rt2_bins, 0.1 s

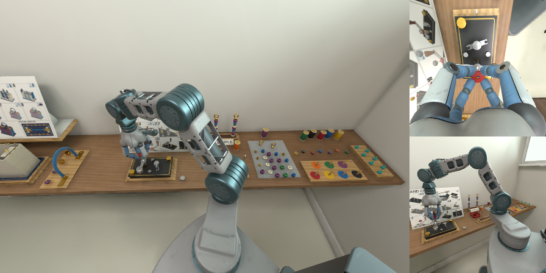R 561 -7 141, 0 0 -100, -4 100 0, 22, tips 0 -20 157, 21 0 157, 0 22 158, -21 0 157. Base. Head -43 45. Camera 0 108 742, 52 -48 -71, -68 -73 0

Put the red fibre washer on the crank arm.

0 128 129 128 128 128 128 243 128 128 128 128 128 128 128 128 128 128 128 128 128 128 128 128 128
